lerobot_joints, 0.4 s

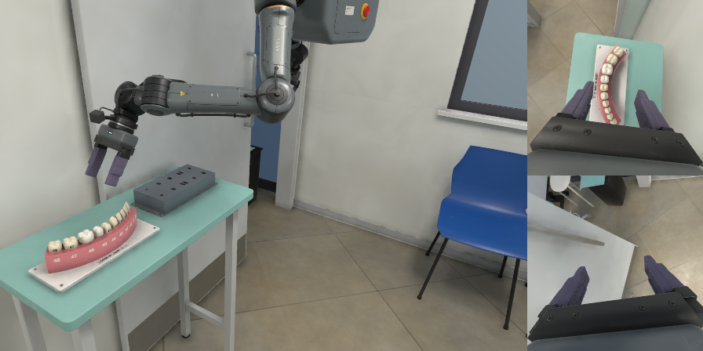R joints 85 35 -126 132 -84 -58 77, 360 -243 253, 51 -19 -84, -77 -54 -35, 94. L joints -29 19 56 100 -33 -73 -93, 150 733 204, -6 54 -84, 99 11 0, 70. Torso joints 687. Base. Camera -683 1121 618, 57 -70 -42, -76 -65 6
{"right_j1.pos": 84.8, "right_j2.pos": 35.4, "right_j3.pos": -126.2, "right_j4.pos": 132.1, "right_j5.pos": -83.7, "right_j6.pos": -58.0, "right_j7.pos": 76.6, "right_grip.pos": 100, "left_j1.pos": -29.5, "left_j2.pos": 19.4, "left_j3.pos": 55.8, "left_j4.pos": 100.5, "left_j5.pos": -33.0, "left_j6.pos": -73.0, "left_j7.pos": -93.0, "left_grip.pos": 75, "t1.pos": 686.9, "forward.pos": 0.0, "left.pos": 0.0, "turn_left.pos": 0.0}

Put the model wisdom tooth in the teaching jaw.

{"right_j1.pos": 84.8, "right_j2.pos": 35.5, "right_j3.pos": -126.2, "right_j4.pos": 132.2, "right_j5.pos": -83.6, "right_j6.pos": -58.0, "right_j7.pos": 76.5, "right_grip.pos": 100, "left_j1.pos": -29.9, "left_j2.pos": 17.7, "left_j3.pos": 53.0, "left_j4.pos": 104.9, "left_j5.pos": -30.5, "left_j6.pos": -78.5, "left_j7.pos": -89.2, "left_grip.pos": 75, "t1.pos": 686.9, "forward.pos": 0.0, "left.pos": 0.1, "turn_left.pos": 0.0}
